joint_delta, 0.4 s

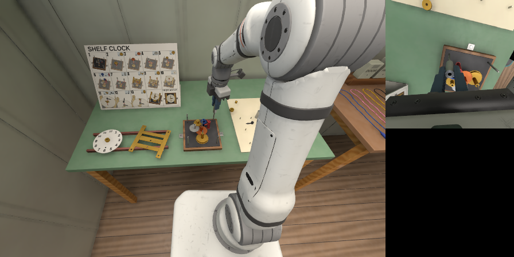R joints -6 14 114 0 53 76, 505 49 133, 0 0 -100, -94 -35 0, 16. Torso joints 410. Camera -2 150 625, 60 0 -80, 0 -100 0

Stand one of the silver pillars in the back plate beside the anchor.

R500511506500483500484
